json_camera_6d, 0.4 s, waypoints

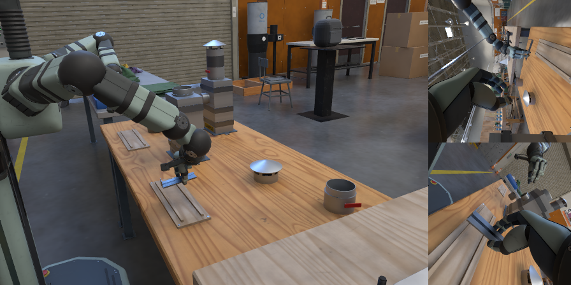R -93 103 960, -2 84 54, -38 -50 78, 20, tips 12 21 104, 21 54 106, 6 55 105, -8 36 47. L -212 -101 1145, 74 64 20, -33 8 94, 18, tips 12 -24 105, 20 -55 105, 5 -54 106, -8 -34 55. Base. Camera 521, -4 -94 -34
{"right": {"position": [-0.093, 0.103, 0.960], "rotation": [-0.925, 0.192, -0.328, -0.380, -0.504, 0.776], "gripper": 0.020, "thumb": [0.012, 0.021, 0.104], "index": [0.021, 0.054, 0.106], "middle": [0.006, 0.055, 0.105], "ring": [-0.008, 0.036, 0.047]}, "left": {"position": [-0.212, -0.101, 1.145], "rotation": [-0.584, 0.766, -0.270, -0.325, 0.084, 0.942], "gripper": 0.018, "thumb": [0.012, -0.024, 0.105], "index": [0.020, -0.055, 0.105], "middle": [0.005, -0.054, 0.106], "ring": [-0.008, -0.034, 0.055]}, "base": [0.000, 0.000, 0.000]}

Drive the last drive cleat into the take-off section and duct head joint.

{"right": {"position": [-0.153, 0.007, 1.046], "rotation": [-0.958, 0.165, -0.234, -0.265, -0.818, 0.511], "gripper": 0.006, "thumb": [0.015, 0.042, 0.098], "index": [0.019, 0.043, 0.102], "middle": [0.005, 0.047, 0.102], "ring": [-0.008, 0.036, 0.047]}, "left": {"position": [-0.261, -0.080, 1.102], "rotation": [-0.633, 0.704, -0.322, -0.134, 0.310, 0.941], "gripper": 0.018, "thumb": [0.012, -0.024, 0.104], "index": [0.020, -0.055, 0.105], "middle": [0.005, -0.054, 0.106], "ring": [-0.008, -0.034, 0.055]}, "base": [0.000, 0.000, 0.000]}
